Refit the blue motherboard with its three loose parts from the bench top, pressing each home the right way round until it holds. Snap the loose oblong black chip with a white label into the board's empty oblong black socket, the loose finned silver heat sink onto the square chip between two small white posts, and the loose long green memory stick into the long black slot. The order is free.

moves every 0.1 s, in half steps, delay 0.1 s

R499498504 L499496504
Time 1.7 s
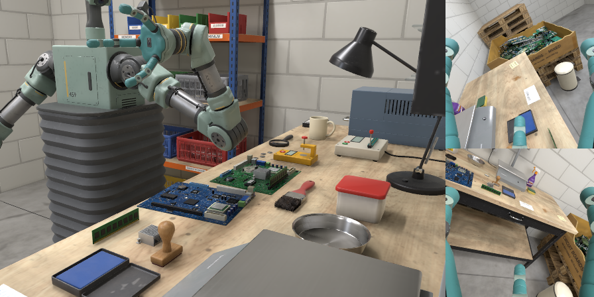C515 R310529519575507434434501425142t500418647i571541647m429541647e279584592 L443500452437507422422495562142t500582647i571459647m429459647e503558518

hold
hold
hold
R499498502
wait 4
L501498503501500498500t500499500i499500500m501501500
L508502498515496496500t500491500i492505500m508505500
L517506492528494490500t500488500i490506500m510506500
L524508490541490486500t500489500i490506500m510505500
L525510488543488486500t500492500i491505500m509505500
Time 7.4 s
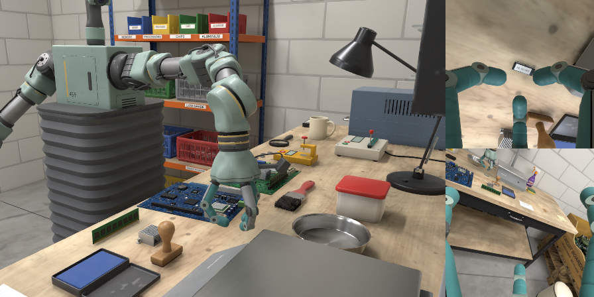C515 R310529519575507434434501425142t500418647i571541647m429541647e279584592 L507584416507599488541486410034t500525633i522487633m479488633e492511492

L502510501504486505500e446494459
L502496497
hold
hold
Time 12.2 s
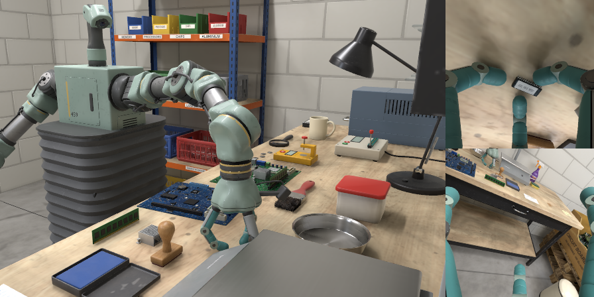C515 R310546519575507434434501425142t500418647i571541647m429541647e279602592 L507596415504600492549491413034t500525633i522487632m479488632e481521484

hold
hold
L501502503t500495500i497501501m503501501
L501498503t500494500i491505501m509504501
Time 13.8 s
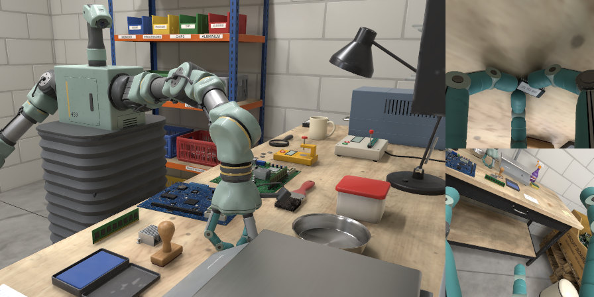C515 R310546519575507434434501425142t500418647i571541647m429541647e279602592 L507597415504600492549491413014t500519632i511494631m489491631e481522484

L496458509497504498500i498501499
L491440513492508494500
L487438523485514490500i498501498m502506497e524408543
L483448529483520486500e522402553
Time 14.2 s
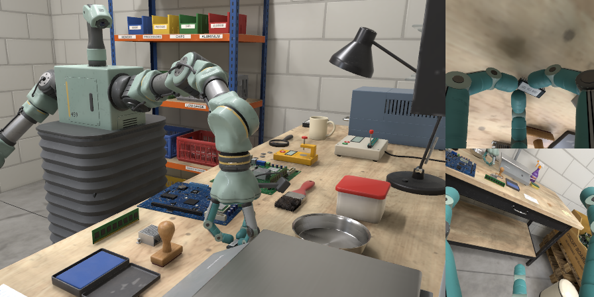C515 R310546519575507434434501425142t500418647i571541647m429541647e279602592 L507591416506599489546488412014t500519632i510494630m488492632e482516487

L479454542480526484500m503506497
L474458550477530480500t500496498
L465462559477534480500
L460466567480534477500e498408568
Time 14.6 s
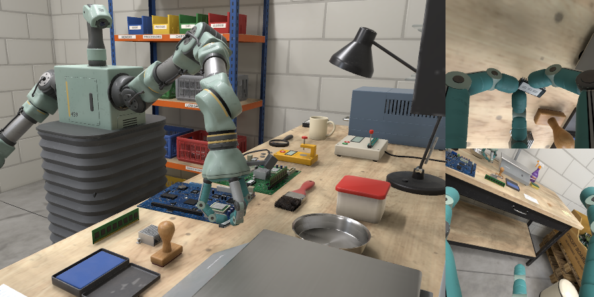C515 R310546519575507434434501425142t500418647i571541647m429541647e279602592 L504584421512597477533475409013t500519632i509495629m488492632e487498498

L455472574486536478500i499501500e481414557
L452476579490540479500m504506496
L449480584498542482500
L449484586505542482500m504507496e463436538
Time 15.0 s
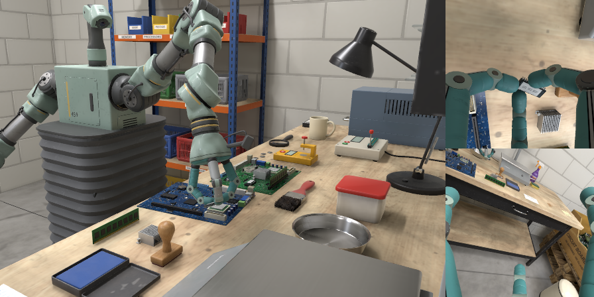C515 R310546519575507434434501425142t500418647i571541647m429541647e279602592 L497579432518591464509462408013t500519632i509495629m488492632e485482510

L448488588508542484500t500495497e479452542
L448492588511542483500e499466545
L450496589512542486500e514478551
L449498586513542485500e524486550
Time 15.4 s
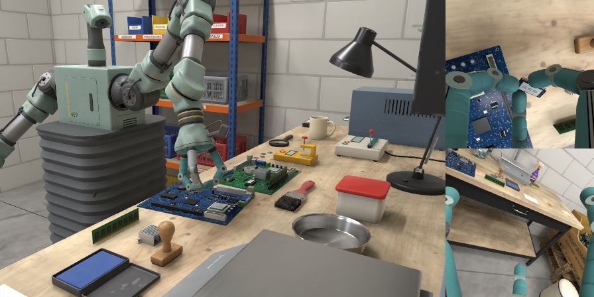C515 R310546519575507434434501425142t500418647i571541647m429541647e279602592 L488577448519591463478467408013t500519632i509495630m488492632e481472517

L450500585515542488500e530496549
L452502583517544490500e536504546
L454506580519542496500e543514543
L456510576522540500500e549524538
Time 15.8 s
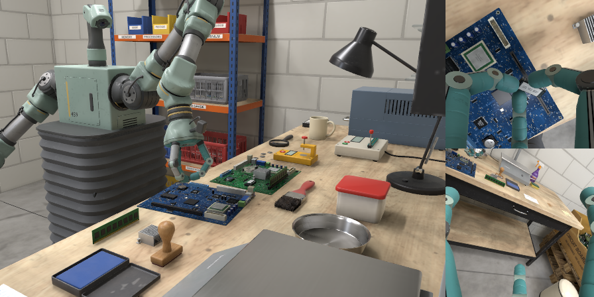C515 R310546519575507434434501425142t500418647i571541647m429541647e279602592 L479578463516593466453477415013t500519632i509495630m488492632e486471527

L459516571526538505500e554536531
L463520566526538508500e550540522
L465526559528538512500e540540508
L470534552527536513500
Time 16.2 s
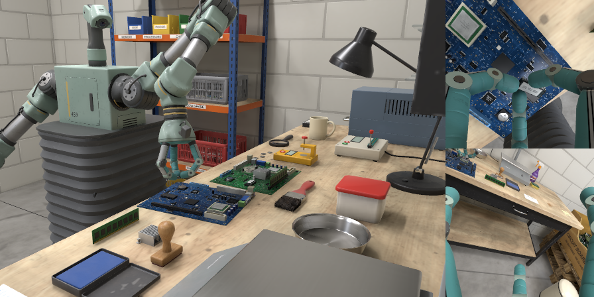C515 R310546519575507434434501425142t500418647i571541647m429541647e279602592 L472581475507597477435487425013t500519632i509495630m488492632e494475533

L479544539526534515500
L486548524523532516500
L494538513517522511500
hold
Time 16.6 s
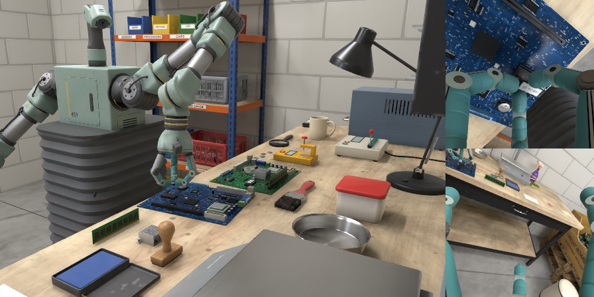C515 R310546519575507434434501425142t500418647i571541647m429541647e279602592 L468589481495600492422491438013t500519632i509495630m488492632e500483532

L499504504503504502500
hold
hold
hold
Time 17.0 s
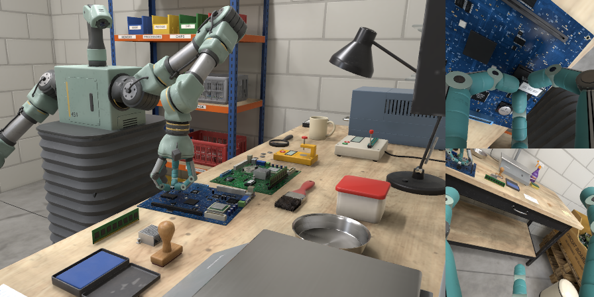C515 R310546519575507434434501425142t500418647i571541647m429541647e279602592 L468590482493600495420491441013t500519632i509495630m488492632e501485530

hold
hold
L502498501
L503498499
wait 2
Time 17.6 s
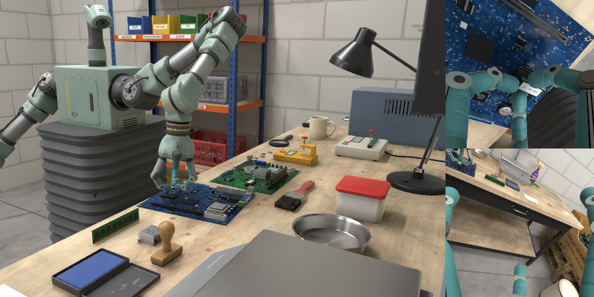C515 R310546519575507434434501425142t500418647i571541647m429541647e279602592 L468590481493600495420491441013t500519632i509495630m488492632e501486530

hold
L504506498507494504500
L508514496511490509500
L508520496
L506518499
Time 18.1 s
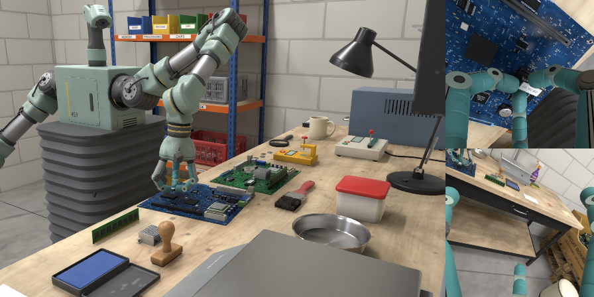C515 R310546519575507434434501425142t500418647i571541647m429541647e279602592 L468591481492600496421491439013t500519632i509495630m488492632e502488529

L501512503502498501500
L498506503i500500501m504508495
L498502503
hold
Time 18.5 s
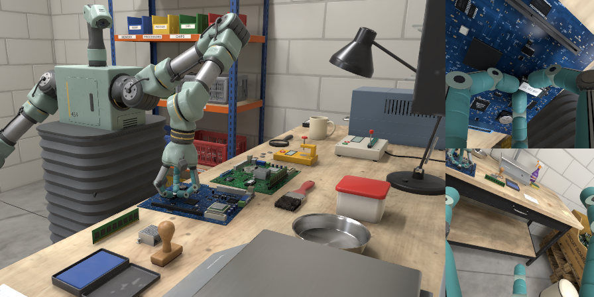C515 R310546519575507434434501425142t500418647i571541647m429541647e279602592 L469595481488599500424491436013t500519632i509495630m488492632e504490527

hold
hold
L501490503
L501484503i500501499
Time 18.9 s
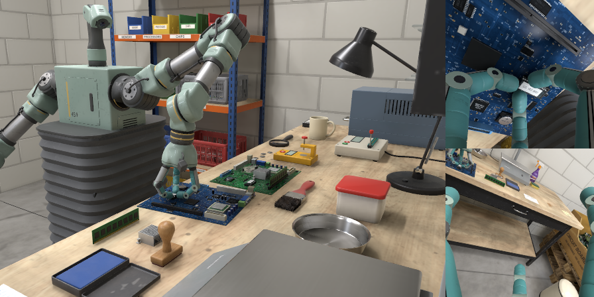C515 R310546519575507434434501425142t500418647i571541647m429541647e279602592 L469595481488599500424491436013t500519632i509495631m488493632e504491527

L501482503
hold
hold
Li497500498
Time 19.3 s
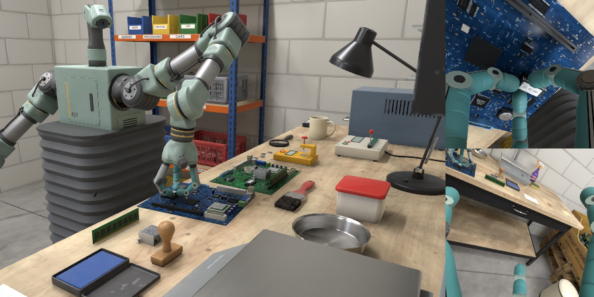C515 R310546519575507434434501425142t500418647i571541647m429541647e279602592 L469593481488599500424491436013t500519632i509496630m488493632e503490528

hold
L499498502t500495498i499500499m504507496
L499502502499500497500
L499506502499498497500
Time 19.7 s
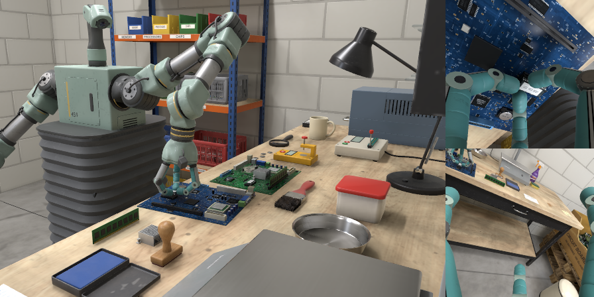C515 R310546519575507434434501425142t500418647i571541647m429541647e279602592 L469593481488599500424491436013t500519632i508496629m488493632e503490528

L501508503
L499508504
L499504504
hold
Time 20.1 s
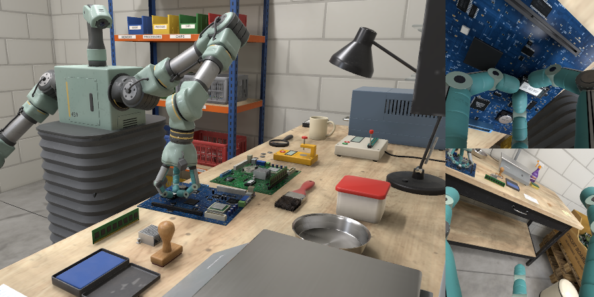C515 R310546519575507434434501425142t500418647i571541647m429541647e279602592 L469595480490599499424492435013t500519633i508496629m488493632e503490527

hold
hold
hold
L499490502
L501482503
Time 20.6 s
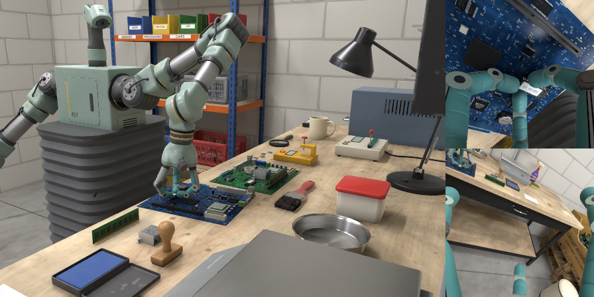C515 R310546519575507434434501425142t500418647i571541647m429541647e279602592 L469595481490599500424492435013t500519633i509496629m488493632e503490527

L501482503
Lt500494496i500501500
hold
hold
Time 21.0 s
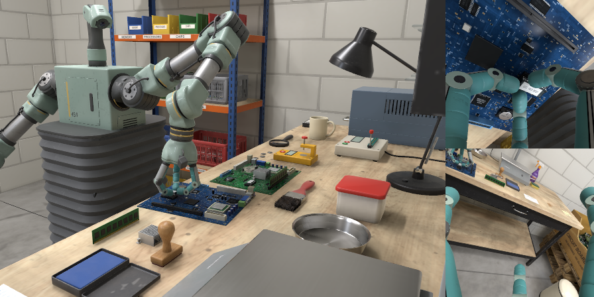C515 R310546519575507434434501425142t500418647i571541647m429541647e279602592 L469593481490599500424492435013t500519633i509496629m488493632e503489528

L499502502499502502500t500495497i500501500
L499506502499504504500
L499510502
L501508503
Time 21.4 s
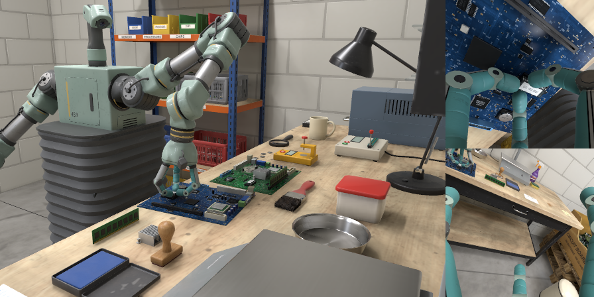C515 R310546519575507434434501425142t500418647i571541647m429541647e279602592 L469594481488599500423491436013t500519632i509496629m488493632e503490528

hold
hold
hold
hold
hold
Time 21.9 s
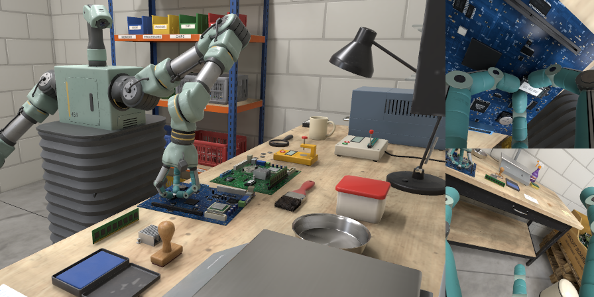C515 R310546519575507434434501425142t500418647i571541647m429541647e279602592 L469595481488599500423490437013t500519632i509496629m488493632e504491527

L499490502
L499484502
L499482502
hold
hold
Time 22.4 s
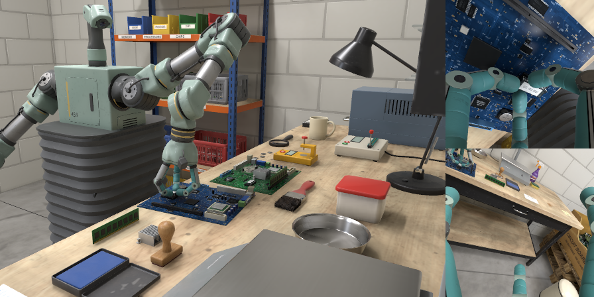C515 R310546519575507434434501425142t500418647i571541647m429541647e279602592 L469593480488599500423490437013t500519632i509496629m488493632e504490528

hold
hold
L497502505497500498500
L491506506493502496500
L491508506
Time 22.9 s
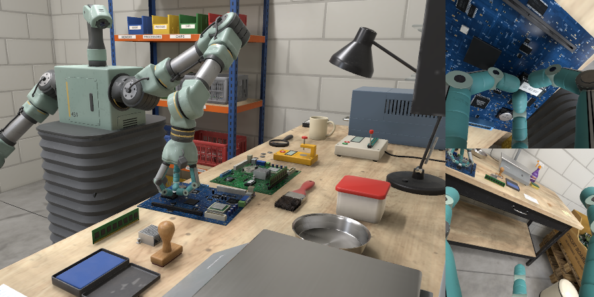C515 R310546519575507434434501425142t500418647i571541647m429541647e279602592 L469593481488599499423490437013t500519632i509496629m488493632e504490528

L495506504
hold
hold
hold
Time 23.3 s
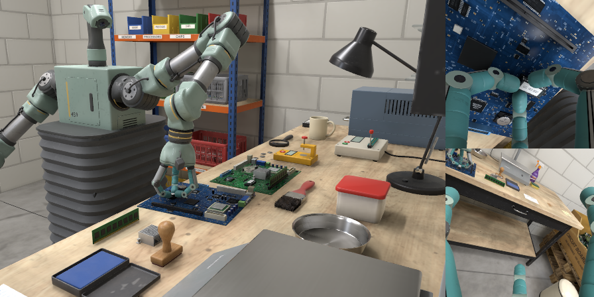C515 R310546519575507434434501425142t500418647i571541647m429541647e279602592 L468595481490599497422490438013t500519632i509496629m488493632e503489527

hold
L499490504
L498484503
L498484503
hold
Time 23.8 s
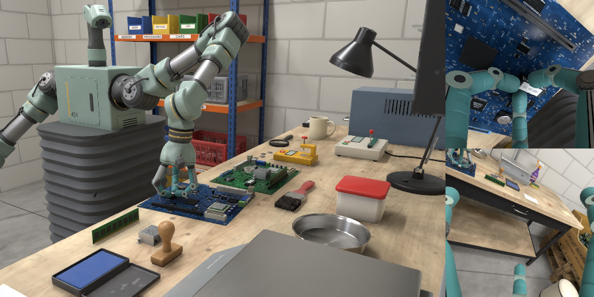C515 R310546519575507434434501425142t500418647i571541647m429541647e279602592 L468594481490599497422490438013t500519632i509496629m488493632e503489528

hold
hold
L502500501498500499500
L502504501
L501508503
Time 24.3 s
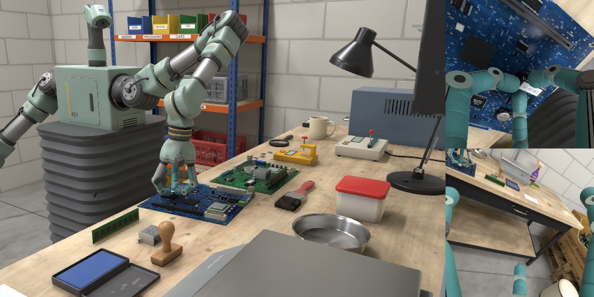C515 R310546519575507434434501425142t500418647i571541647m429541647e279602592 L468593481490599497422490438013t500519632i509496629m488493632e503489528

L499508504
hold
hold
hold
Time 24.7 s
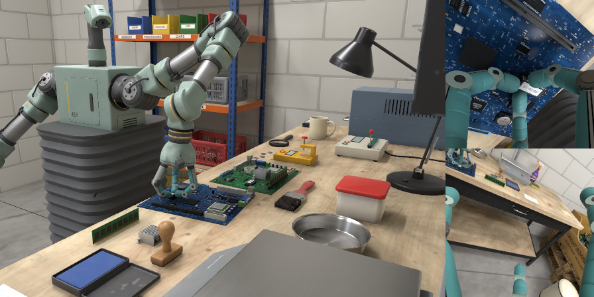C515 R310546519575507434434501425142t500418647i571541647m429541647e279602592 L468595481490599496422490438013t500519632i509496629m488493632e503489527

Lt500496498i500501500m503505497
Lt500499499m501502499
Lt500501500i501499500m499500500
Lt500502500i502498500m498499500
Lt500504500i503498500m497498500
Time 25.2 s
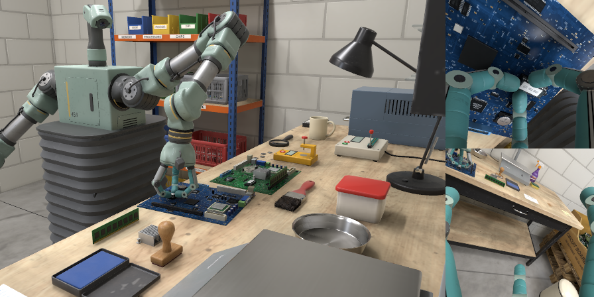C515 R310546519575507434434501425142t500418647i571541647m429541647e279602592 L468595481490599496422490438014t500520633i510496630m487493632e503489527

Lt500504500i504498500m496498500
Lt500501500i506496501m496498500
Lt500499500i506496502
Lt500498500i504496503m498499501
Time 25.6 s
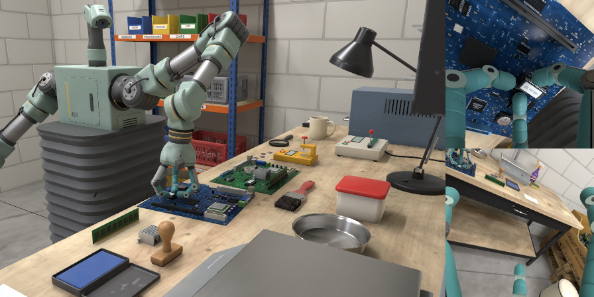C515 R310546519575507434434501425142t500418647i571541647m429541647e279602592 L468595481490599496422490438023t500523633i515493630m483490632e503489527

L499496502
L499492502i501498501
L499486502
L498480503501500498500
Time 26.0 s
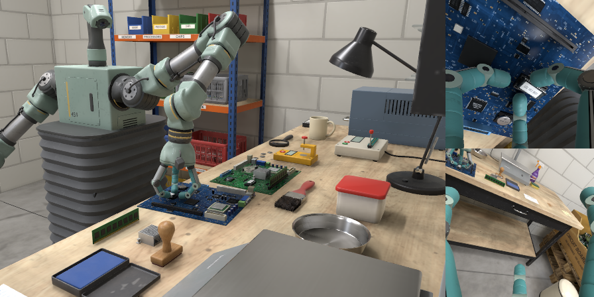C515 R310546519575507434434501425142t500418647i571541647m429541647e279602592 L468595481490599496422490438026t500522633i518490632m482490633e503489527

L486478507503500488500i501500500
L472480510506500480500
L473488508506500480500
hold
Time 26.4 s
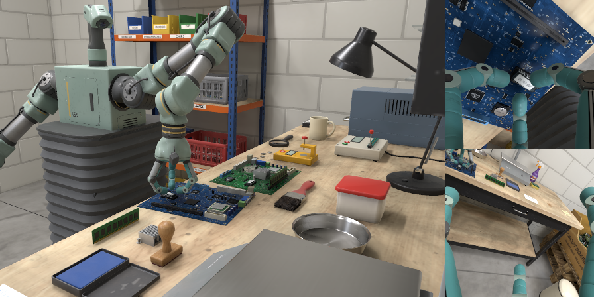C515 R310546519575507434434501425142t500418647i571541647m429541647e279602592 L466591482497600499422497438027t500522633i519490632m482490633e500486526

hold
hold
hold
Lt500496500i496502500m504502500
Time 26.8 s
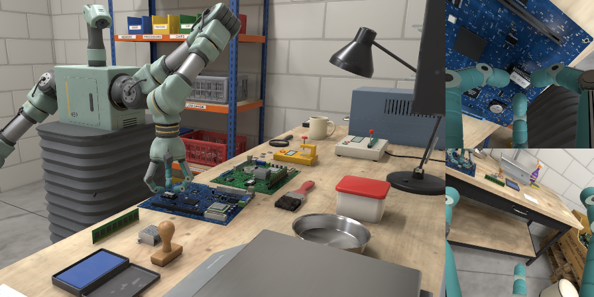C515 R310546519575507434434501425142t500418647i571541647m429541647e279602592 L465591482501600500422500438027t500522633i519490632m482490633e497485523

Lt500495500
Lt500495500i496502500m505503500
Lt500496500i496502500m505503500
Lt500496500i496502500m505503500
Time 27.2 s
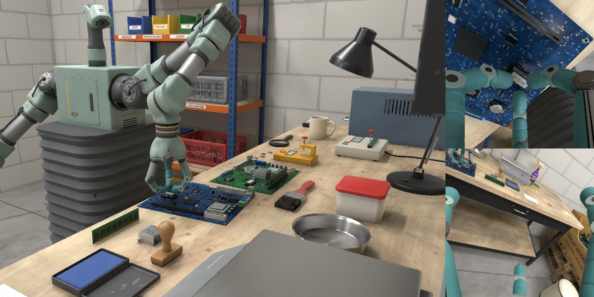C515 R310546519575507434434501425142t500418647i571541647m429541647e279602592 L465591482500600500422500438017t500517633i515492633m486492633e497485523

Lt500496500i496502500m505503500
Lt500496500i496502500m505503500
Lt500496500i496503500m505503500
Lt500495500i496503500m505503500
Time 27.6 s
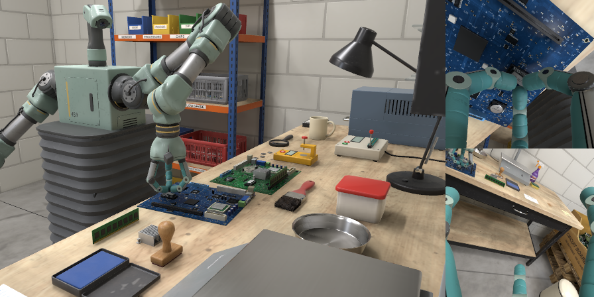C515 R310546519575507434434501425142t500418647i571541647m429541647e279602592 L465591482500600500422500438006t500512633i510494633m492495633e497485523

Lt500495500i496503500
Lt500495500i495502500
Lt500498498i497501498m504502497
L499498504t500497498i496502497m505503496
L499500504i496503497
Li496502497
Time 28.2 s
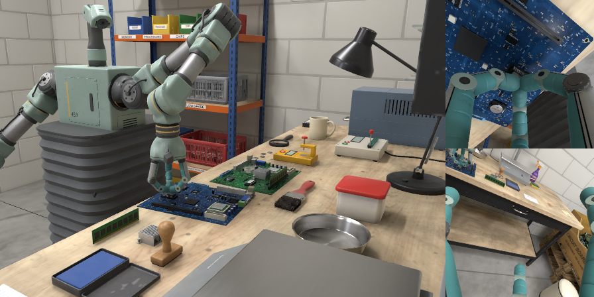C515 R310546519575507434434501425142t500418647i571541647m429541647e279602592 L465591482500600500422500438000t500508633i507496633m494496634e497485523

L499502502t500497498
L499502502
L499506502
L501510503
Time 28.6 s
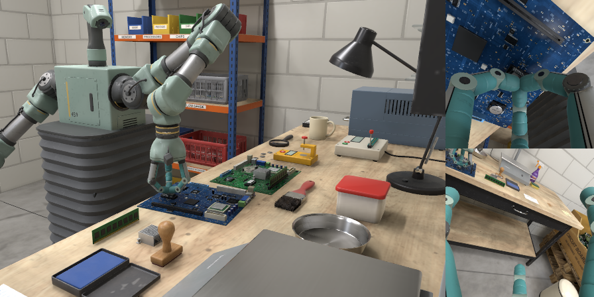C515 R310546519575507434434501425142t500418647i571541647m429541647e279602592 L465592482500600500422500438000t500508633i507496633m494496634e497485522

L501516503
L501522503
L501528503t500493496i490505494m510506493
L503534502t500484488i479512481m521513480
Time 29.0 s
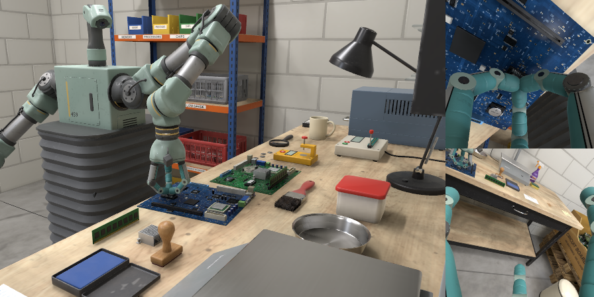C515 R310546520575507434434501425142t500418647i571541647m429541647e279602592 L465593482501600499422500438000t500507632i507496632m495496632e497486521

L503534502t500477480i471517467m528518466
L503530502t500477479i470517465m529518464
L504518501t500477480i471516466
L504504501
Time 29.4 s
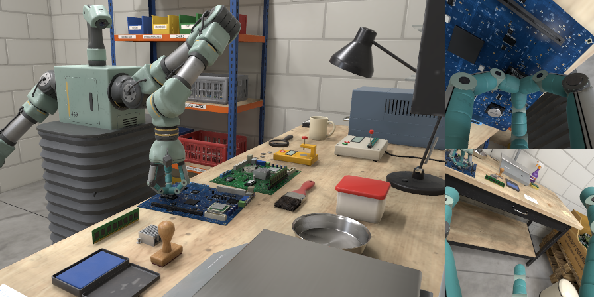C515 R310546520575507434434501425142t500418647i571541647m429541647e279602592 L464593482501600499422500438000t500505630i507497630m496496630e497486521

L504488501
L503472502
L502454504t500477478i471516464m529518462
L499444504
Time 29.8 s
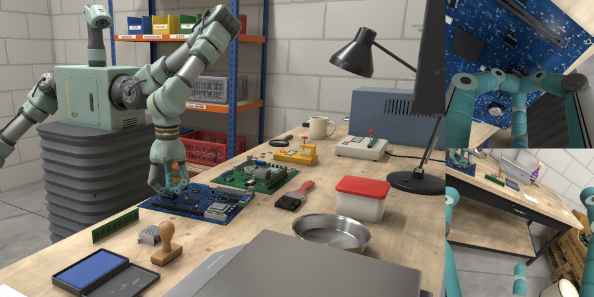C515 R310546519575507434434501425142t500418647i571541647m429541647e278602592 L465592482500600500422500438000t500505632i506497632m496497632e497485522

L498456506
hold
hold
L500498500
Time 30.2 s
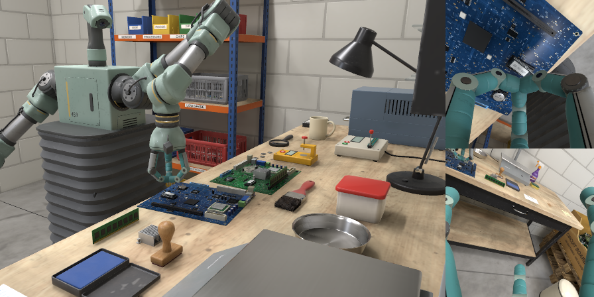C515 R310546519575507434434501425142t500418647i571541647m429541647e278602592 L465585482500600500422500437000t500505632i506497632m496497632e496481527

Lt500478477
L501502503t500481481i473514469m526515468
L501522503t500484484i477512475m523513474
L501544503t500488488i481509481m519510480
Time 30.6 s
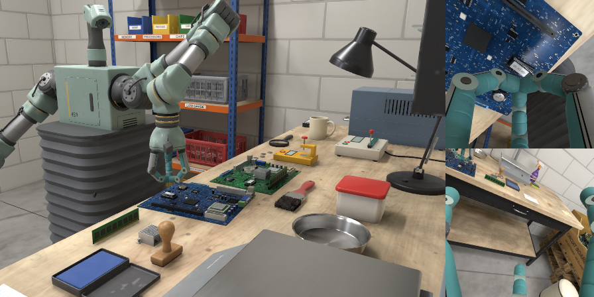C515 R310546519575507434434501425142t500418647i571541647m429541647e279602592 L465585482500600500422500437000t500505632i506497632m496497632e496481527

L499550502t500492492i485507487m515507486
L500540500t500496495i490503492m510504491
L501528503t500500498i495500497m505500496
L501524503t500502500i499498499m501498499
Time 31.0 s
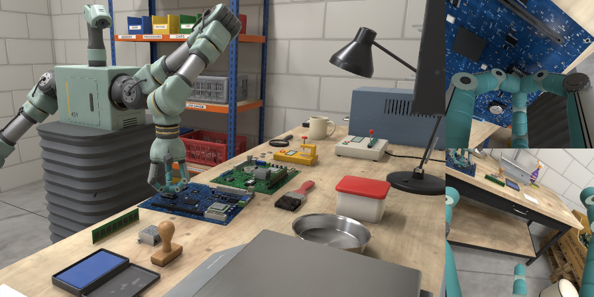C515 R310546519575507434434501425142t500418647i571541647m429541647e278602592 L465592482500600500422500438000t500506631i506497631m496497632e497486522

L499530504t500497498i493502496m507502496
L501536503t500487491i482509485m519509484
L502536504t500479483i473514471m527515470
L502532504t500478482i471515469m528516467
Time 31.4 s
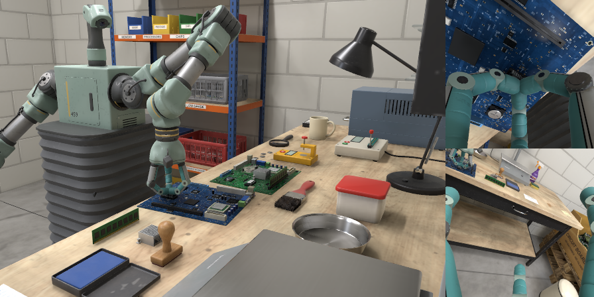C515 R310546520575507434434501425142t500418647i571541647m429541647e279602592 L465594482501600499422500438000t500507629i507497629m495496629e497487521

L502518504m528517468
L504502505i471516470
L504486505t500502504i500499504m499500504
L502470504t500499503i498500503m501501503
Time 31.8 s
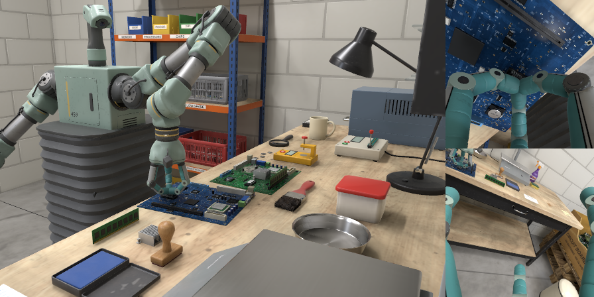C515 R310546519575507434434501425142t500418647i571541647m429541647e279602592 L465593482500600500422500438000t500505630i507497630m496496630e497486521

L502454504t500501501i499500500m501501500
L499444504t500488491i484509486m516510485e489466527
L499456504t500479480i474515470m526516468
Lt500475476i471516463m529518461
